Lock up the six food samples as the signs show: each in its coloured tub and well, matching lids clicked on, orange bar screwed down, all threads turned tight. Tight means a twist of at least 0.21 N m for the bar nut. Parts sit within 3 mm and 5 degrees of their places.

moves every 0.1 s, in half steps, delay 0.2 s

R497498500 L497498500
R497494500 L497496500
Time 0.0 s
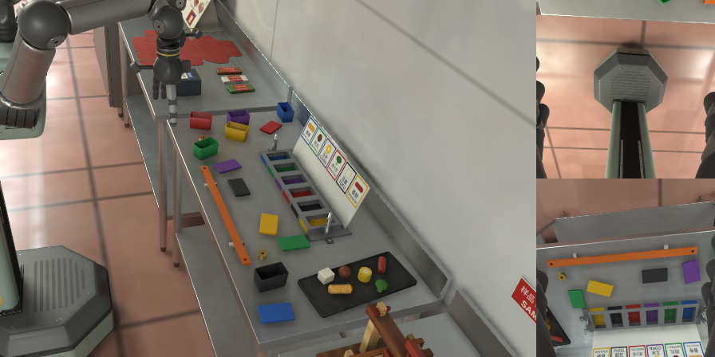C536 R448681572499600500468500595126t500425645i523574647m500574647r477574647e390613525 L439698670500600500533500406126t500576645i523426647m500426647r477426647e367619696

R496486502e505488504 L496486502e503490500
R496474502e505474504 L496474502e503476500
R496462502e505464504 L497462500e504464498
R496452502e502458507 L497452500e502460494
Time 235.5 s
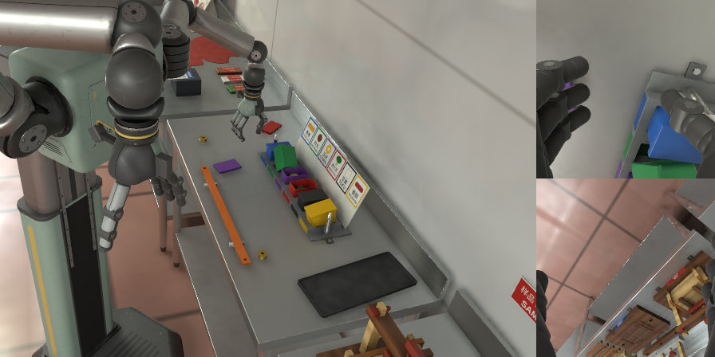C536 R463640410499600501550500587126t500425645i523574647m500574647r477574647e389573423 L507753665501600503591497542061t500540645i523461647m500461647r477461647e442644662

L478502464499570502500e493486499
L481502466499570502500e498482499
L481502466499570502500e503480500
L482502469499568502500e503480500
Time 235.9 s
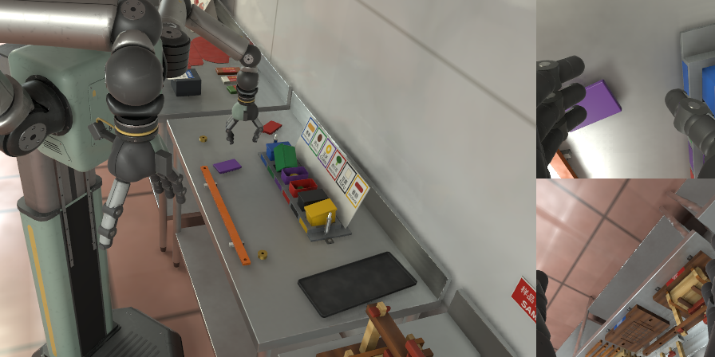C536 R463640410499600501550500587126t500425645i523574647m500574647r477574647e389573423 L502755657501600501599499490065t500542645i523460647m500459646r477459646e440641662

L479504466499570502500e503482500
L478504464499572502500e503486500
L477504459499570502500e503486500
L474504457500562500500e504490498
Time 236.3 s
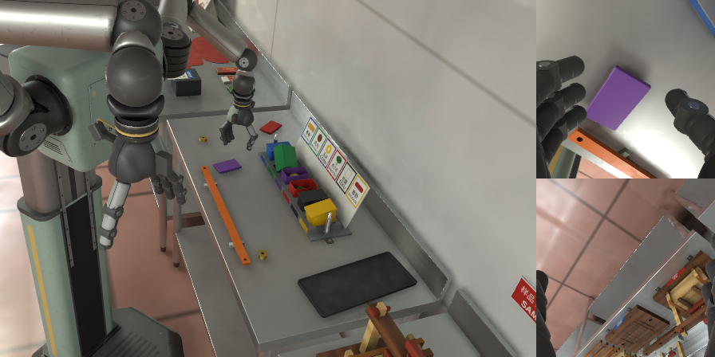C536 R463640411499600500550500587126t500425645i523574647m500574647r477574647e389572423 L498755650501600500581500441065t500542645i523460647m500459646r477459646e441637662

L482502469500540500500e501494498
L491498489500514500500
L496498499500504500500
L497498500
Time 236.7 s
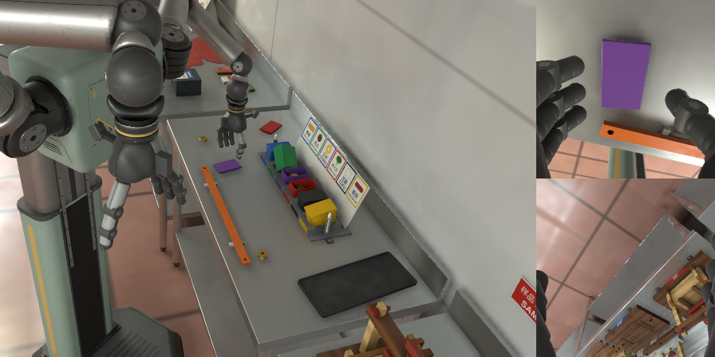C536 R463640410499600500550500587126t500425645i523574647m500574647r477574647e389573424 L494756643500600500554500416065t500542645i523460647m500459646r477459646e442635662

hold
hold
hold
L496498502
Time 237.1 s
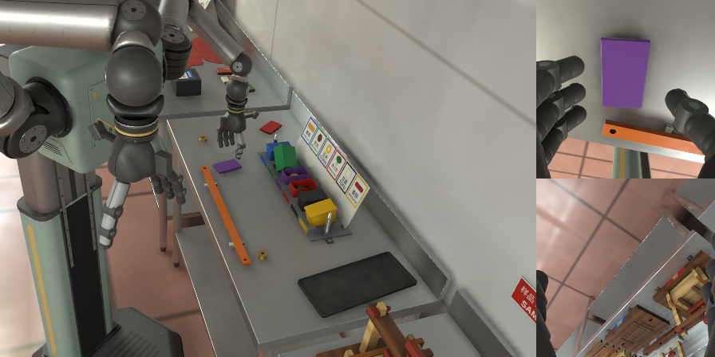C536 R463640411499600500550500587126t500425645i523574647m500574647r477574647e389573424 L494756643500600500553500415065t500542645i523460647m500459646r477459646e442635662

hold
hold
hold
L488522493500498500500
L479546488
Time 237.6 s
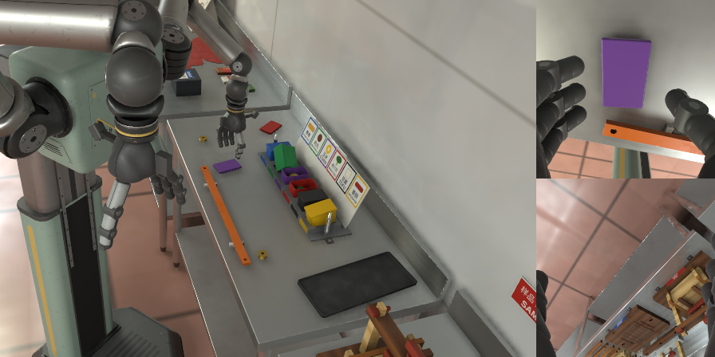C536 R463640411500600500550500587126t500425645i523574647m500574647r477574647e389573424 L494756643500600500553500415065t500542645i523460647m500459646r477459646e442635662

L481558489e520528504
L487560494501498498500e523532504
L493552496e524528502
L496538499e516520500
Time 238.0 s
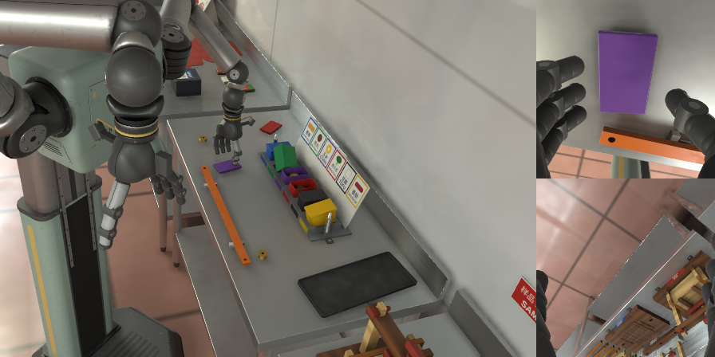C536 R463640410500600501550500587126t500425645i523574647m500574647r477574647e389572423 L491766641500600500554500416065t500542645i523459647m500459646r477459646e446640663

L497518500e507512501
hold
L497502500
hold
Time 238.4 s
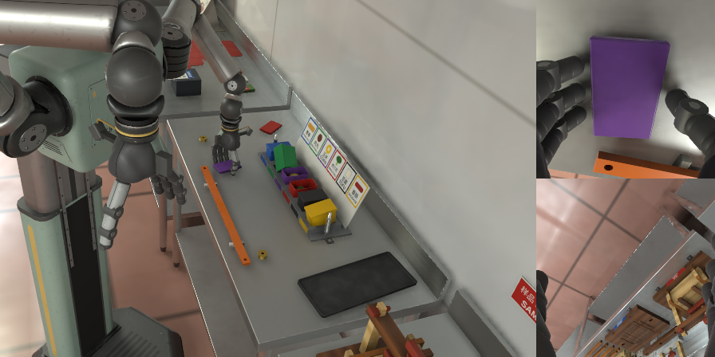C536 R463640410500600501550500587126t500425645i523574647m500574647r477574647e389573423 L490773641500600501555500416066t500543645i523459647m500459646r477459646e448643663

Lt500498500i500502500m500502500r500502500
Lt500495500i500505500m500505500r500505500
Lt500491500i500509500m500509500r500509500
Lt500488500i500511500m500511500r500512500
Lt500496500i500502500m500502500r500502500
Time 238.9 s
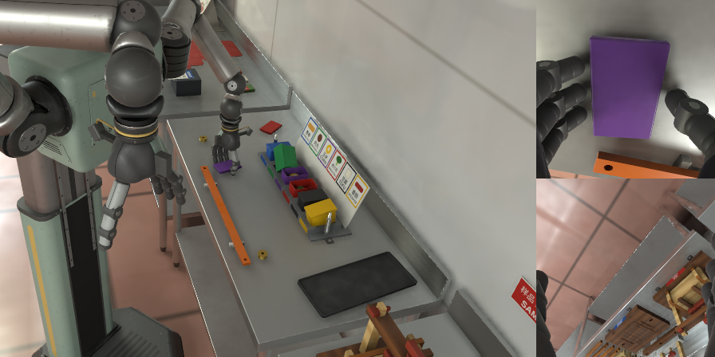C536 R463640410500600501550500587126t500425645i523574647m500574647r477574647e389573423 L490773641500600501555500416060t500541645i523462647m500463646r477462646e448643663

Lt500491499i500503500m500503500r500503500
L499500502t500488497i500504499m500504499r500504499
L505486504t500489498i500505499m500505499
L510476506t500489498i500507499m500507499r500506499
L509492502r500507499
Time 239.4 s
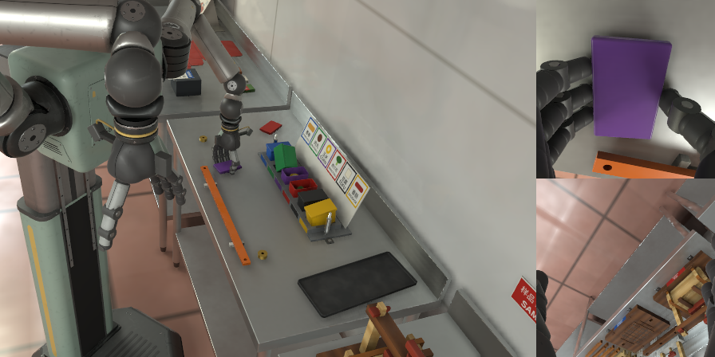C536 R463640410500600501550500587126t500425645i523574647m500574647r477574647e389573423 L491773641500600500555500416050t500535644i523467646m500467646r477467646e448642663

L506514500
L502514501
L499504502
hold
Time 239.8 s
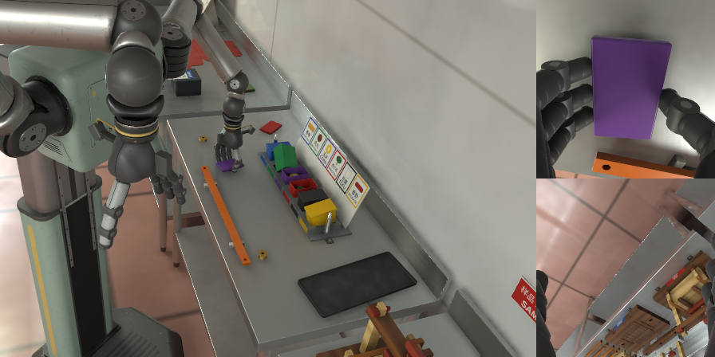C536 R463640410500600500550500587126t500425645i523574647m500574647r477574647e389573423 L493773642500600500555500416049t500535645i523468646m500468646r477467646e450643663

hold
Lt500495500i500503500m500503500r500503500
Lt500499500i500500501m500500501r500500501
Lt500501500i500499500m500499500r500499500
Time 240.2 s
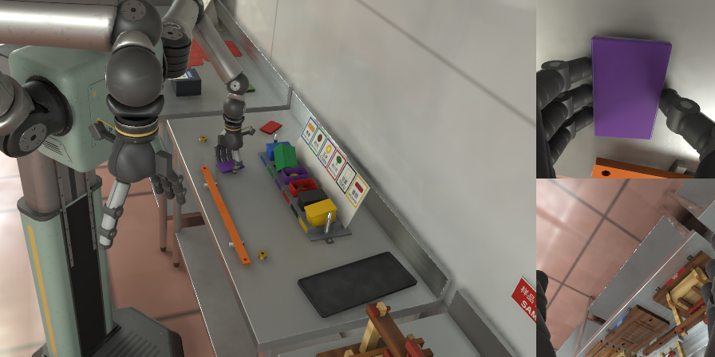C536 R463640411500600500550500587126t500425645i523574647m500574647r477574647e389573423 L493773642500600500555500416050t500535645i523467647m500467646r477467646e450643663

hold
Lt500501499i500499499m500499499r500499499
Lt500501500i500498500m500498500r500498500
Lt500505500i500494500m500494500r500495500
Lt500506500i500493500m500493500r500494500
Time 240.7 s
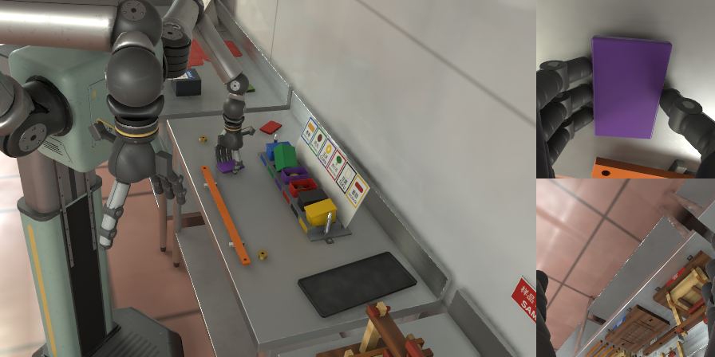C536 R463640411499600500550500587126t500425645i523574647m500574647r477574647e389573423 L493773642500600500555500416054t500537645i523466646m500466646r477466646e450643663

Lt500505500
Lm500497500r500496500
hold
hold
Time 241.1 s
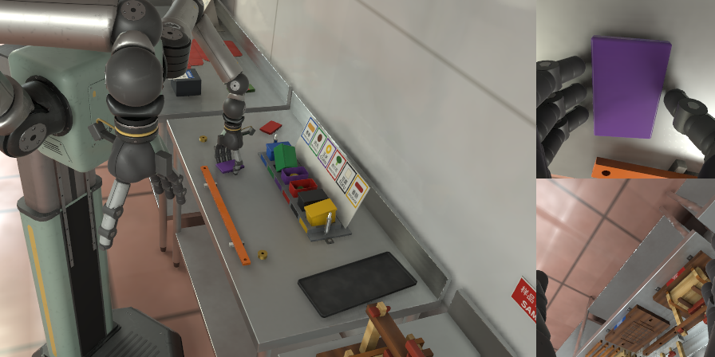C536 R463640410499600500550500587126t500425645i523574647m500574647r477574647e389573423 L493773642500600500555500416065t500542645i523459646m500459646r477460646e450643663

L498492499500490500500
L498478499500474500500e482500500
L497472497500456500500e472502500
L498480499500440500500e477508499
L498488499500432500500e483512499
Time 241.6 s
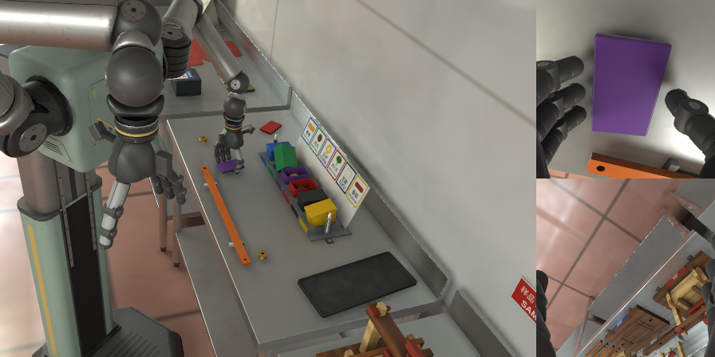C536 R463640411499600500550500587126t500425645i523574647m500574647r477574647e389573423 L493770642500600500565500424065t500542645i523459646m500459646r477459646e447643663

L500490500498430499500e480512499
L498490499498430499500t500503500i500497500m500497500r500497500e478514498
L498492499500428500500t500507500i500493500m500493500r500493500e482514500
L498492499500430500500t500510500i500490500m500490500r500490500e486516498
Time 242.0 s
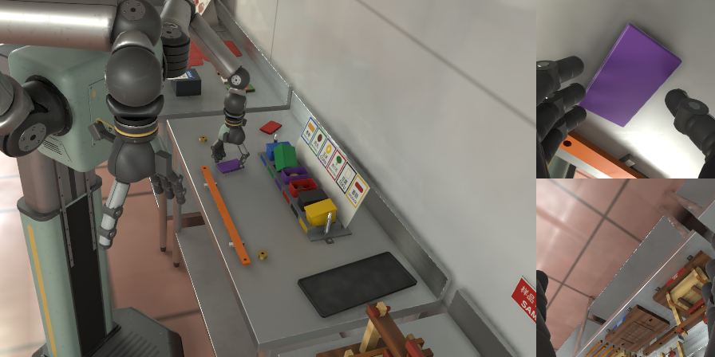C536 R463640410499600500550500587126t500425645i523574647m500574647r477574647e389573423 L493768642500600500594500466065t500542645i523459646m500459646r477459646e442645662

L498492499500430500500t500512500i500489500m500489500r500489500e483516499
L498492499500430500500t500512500i500488500m500488500r500489500e484518497
L500492497500430500500t500510500i500491500m500491500r500491500e488514498
L500492497500428500500m500494500e488514498
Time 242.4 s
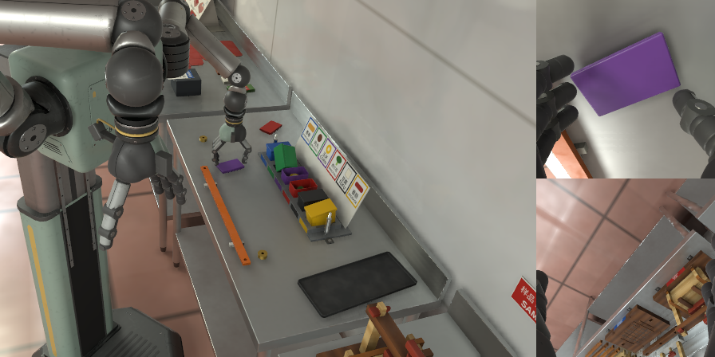C536 R463640410499600500550500587126t500425645i523574647m500574647r477574647e389573423 L493766641500600500597500525089t500554645i523447647m500447647r477447646e438649662

L498494499500428500500e487518497
L498494499500430500500
L497494497500430500500e490514497
L498492496500430500500
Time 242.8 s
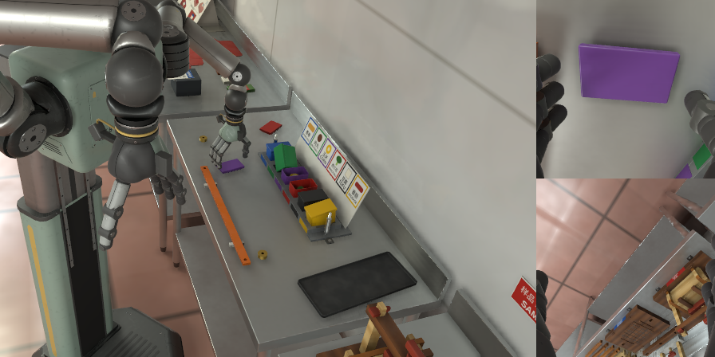C536 R463640410499600500550500587126t500425645i523574647m500574647r477574647e389573423 L494765641500600500575500567100t500559645i523442647m500441647r477441646e436652661

L500492497500430500500e490518497
L498494499500430500500
L498494499500430500500e504494501
L500492497500430500500
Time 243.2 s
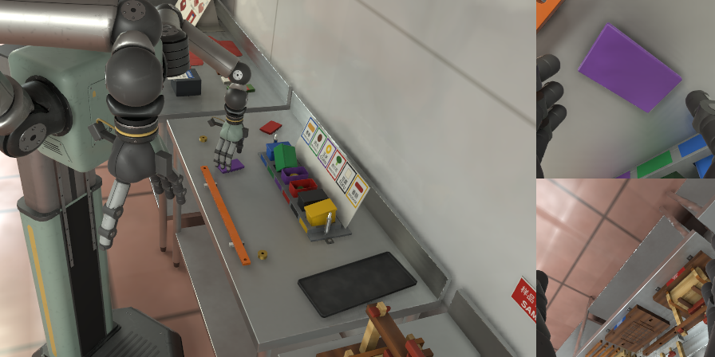C536 R463640410499600501550500587126t500425645i523574647m500574647r477574647e389573423 L494764640500600500531500595101t500560645i523442647m500441647r477441646e433656661

L500492497500430500500
L498494499500430500500e502494501
L498494499500428500500
L498494499500430500500
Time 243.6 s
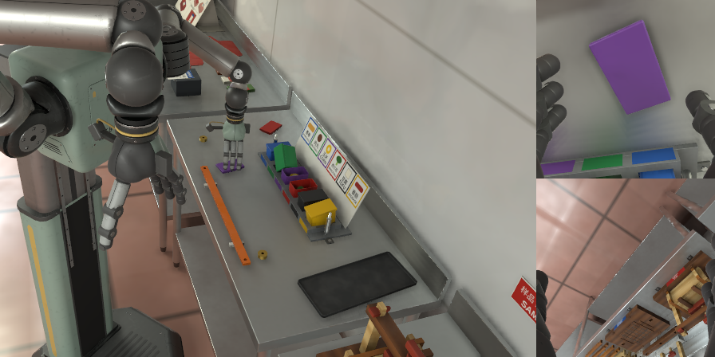C536 R463640410499600500550500587126t500425645i523574647m500574647r477574647e389573423 L494762640500600499471500596101t500560645i523442647m500441647r477441646e434654661

L500492497500430500500
L498492499500430500500e504492501
L498494499500430500500e505484504
L498494499500428500500
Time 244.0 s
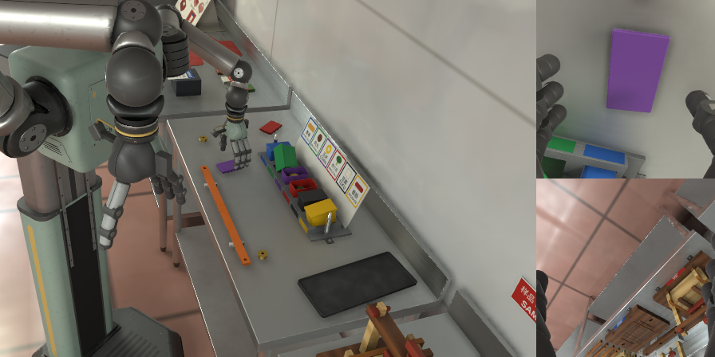C536 R463640411500600500550500587126t500425645i523574647m500574647r477574647e389573423 L494761640500600499431500573101t500560645i523441647m500441647r477441646e434654661

L500492497500430500500
L500492497500432500500e506488502
L498492496500430500500
L498492496500430500500
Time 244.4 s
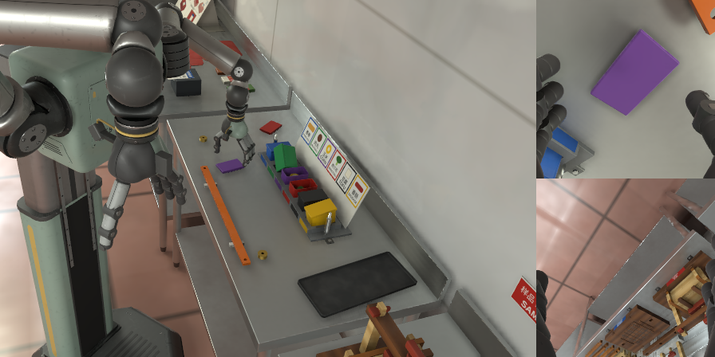C536 R463640411499600500550500587126t500425645i523574647m500574647r477574647e389573423 L495760639500600499402500521101t500560645i523441647m500441647r477441646e435652661

L500490497501430498500
L498490499500430500500e504490501
L500488497500428500500e506486502
L500490497500446500500
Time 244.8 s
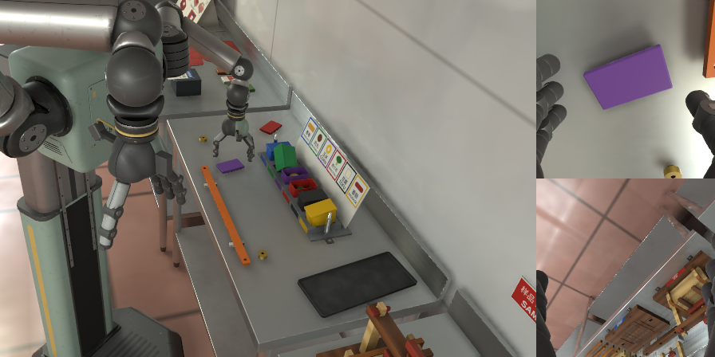C536 R463640410499600500550500587126t500425645i523574647m500574647r477574647e389573423 L495759639500600500403500474101t500560645i523441647m500441647r477441646e435651661

L498496499500474500500
hold
hold
L492520509
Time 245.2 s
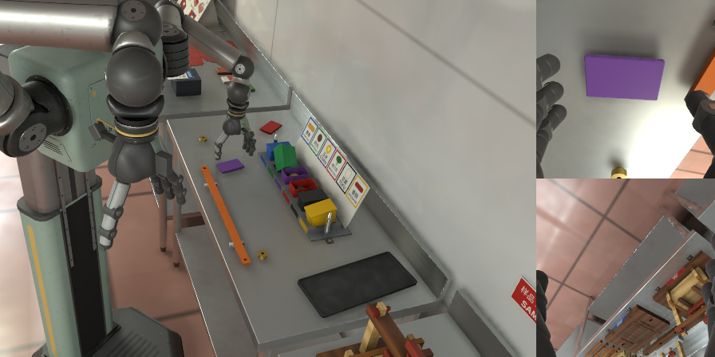C536 R463640410499600501550500587126t500425645i523574647m500574647r477574647e389573423 L495757639500600500416500445101t500560645i523441647m500441647r477441646e435651661

L487540518501502498500
L487550518
L491552511e503528497
L496546505
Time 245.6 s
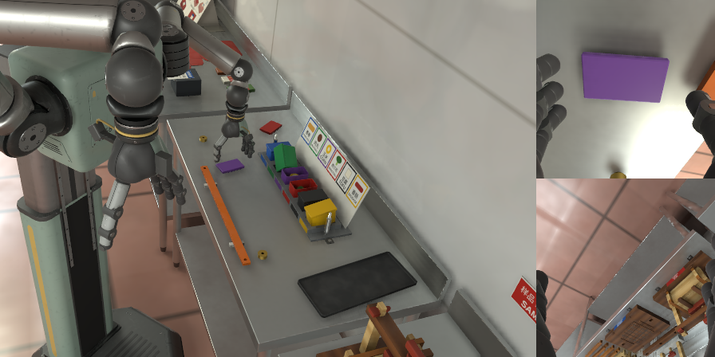C536 R463640410499600501550500587126t500425645i523574647m500574647r477574647e389573423 L494763641500600500416500446101t500560645i523441647m500441647r477441646e435653661

L497534500
L497516500
hold
L497498500500502500500
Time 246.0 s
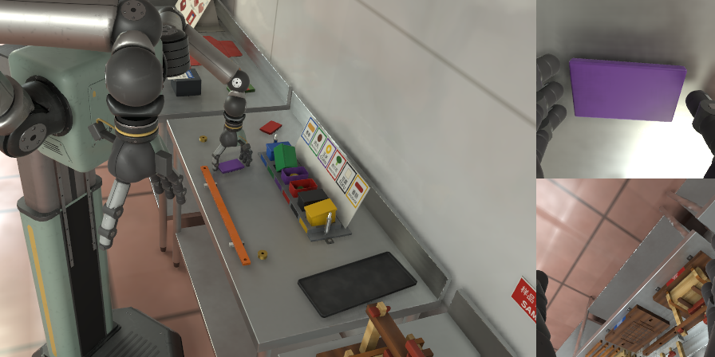C536 R463640411499600500550500587126t500425645i523574647m500574647r477574647e389573423 L493773642500600500416500446101t500560645i523441647m500441647r477441646e437657661

hold
hold
Lt500496500i500502500m500502500r500502500
Lt500493500i500505500m500505500r500506500
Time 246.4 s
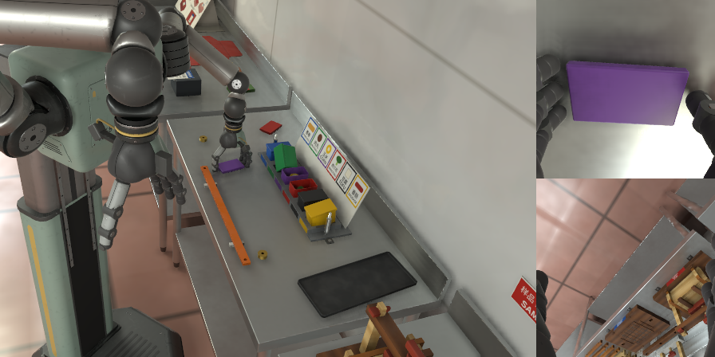C536 R463640411499600500550500587126t500425645i523574647m500574647r477574647e389573423 L493773642500600500415500447100t500560645i523442647m500441647r477442646e437657661

Lt500490500i500509500m500508500r500509500
Lt500491500i500510500m500510500r500506500
Li500505500m500505500r500506500
Lt500505500i500501500m500499500r500501500
Lt500500501i500502500m500501500r500503500
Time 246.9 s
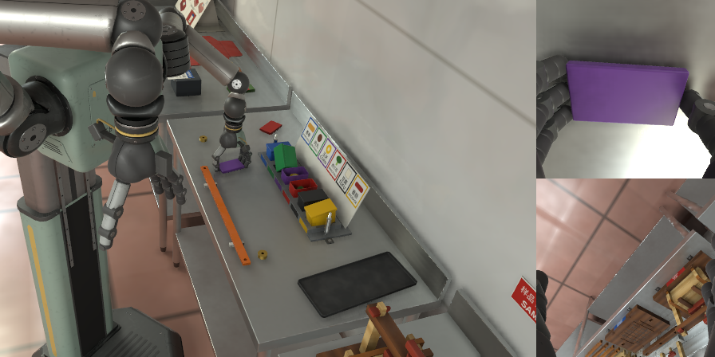C536 R463640410499600500550500587126t500425645i523574647m500574647r477574647e389573423 L493773642500600500415500447087t500553645i523449646m500449647r477448646e437657661

Lt500494501i500504500m500504500r500504500
L498494499500502500500t500490501i500506501m500506501r500506501
L500468497500514500500
L504440495500530500500t500489500i500509500m500508500r500509500
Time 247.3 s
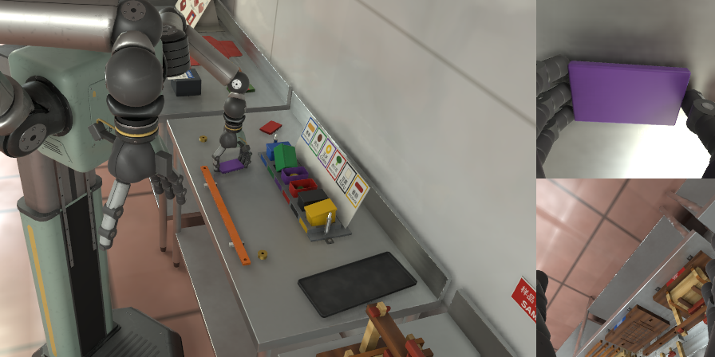C536 R463640411499600500550500587126t500425645i523574647m500574647r477574647e389573423 L493772642500600500414500448086t500554645i523450647m500450647r477450647e437657661

L514436493498550499500e499464504
L523444491500564500500t500488500i500508500r500508500e516468506
L533456489500572500500i500506500m500505500r500506500e533476504
L537470487500572500500e541482503
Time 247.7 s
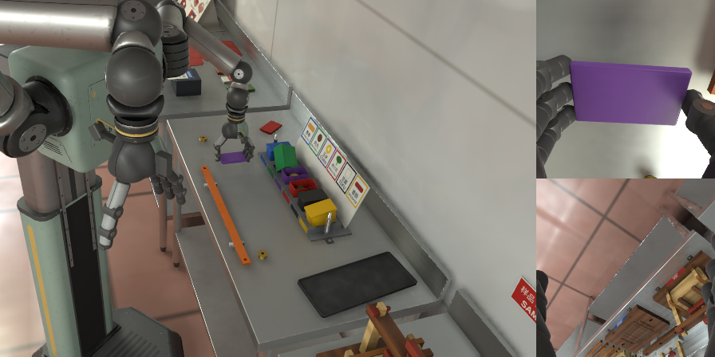C536 R463640410500600500550500587126t500425645i523574647m500574647r477574647e389573423 L496760641500600500402500479085t500555645i523452647m500452647r477452647e438649662

L540482487500570500500e543486505
L539488488500570500500e546492502
L539490488500572500500e547492500
L536492488500572500500e545492499
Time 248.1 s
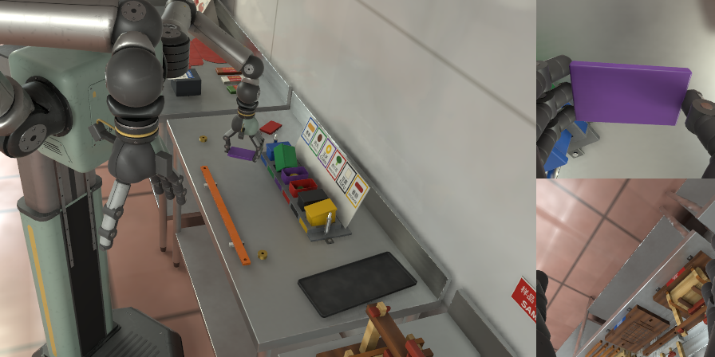C536 R463640410499600500550500587126t500425645i523574647m500574647r477574647e389573423 L505755638500600500406500533085t500554645i523451647m500451647r477452647e447646663

L534494487501570498500e543492499
L536494488501570498500e544494498
L537494487500572500500e545494496
L536494486500572500500e542498496
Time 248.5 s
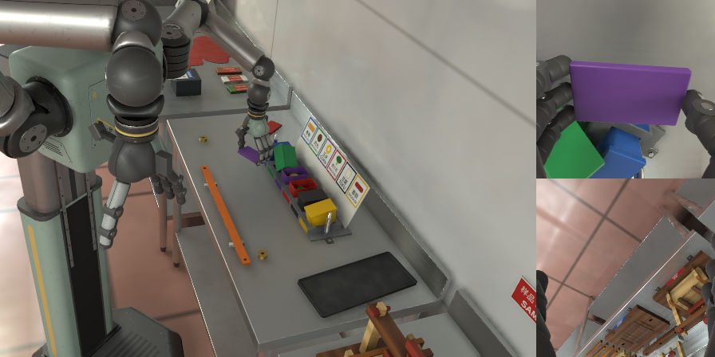C536 R463640411500600500550500587126t500425645i523574647m500574647r477574647e389573423 L514754636500600500436500577085t500554645i523451647m500451647r477452647e457644662

L537494487500572500500e541500495
L536494488501572498500e536498494
L533494489501570498500e538500492
L534492487500570500500
